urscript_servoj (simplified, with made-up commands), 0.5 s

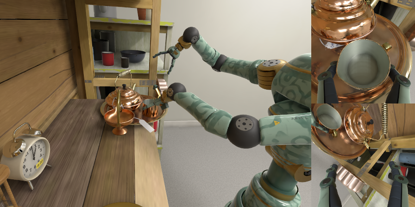R joints 68 75 -35 108 67 -89 50, 434 -365 195, 64 -14 -75, 67 -38 64, 83, tips 0 -50 96, 0 49 97. L joints 71 -15 -67 55 -134 50 -78, 488 -250 38, 45 -62 -64, -81 -58 0, 63, tips 0 38 96, 0 -36 97. Torso joints 399. Camera 564 417 369, -13 -90 -43, -99 12 6
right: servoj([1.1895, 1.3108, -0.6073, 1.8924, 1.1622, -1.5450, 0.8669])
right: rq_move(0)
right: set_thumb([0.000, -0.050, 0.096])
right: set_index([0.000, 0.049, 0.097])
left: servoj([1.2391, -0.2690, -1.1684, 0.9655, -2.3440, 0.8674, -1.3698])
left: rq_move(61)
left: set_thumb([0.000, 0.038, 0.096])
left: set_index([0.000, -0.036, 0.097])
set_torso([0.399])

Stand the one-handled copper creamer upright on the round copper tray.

right: set_thumb([0.000, -0.049, 0.097])
right: set_index([0.000, 0.050, 0.097])
left: servoj([1.2377, -0.2680, -1.1691, 0.9668, -2.3463, 0.8688, -1.3690])
left: rq_move(0)
left: set_thumb([0.000, 0.050, 0.097])
left: set_index([0.000, -0.050, 0.097])
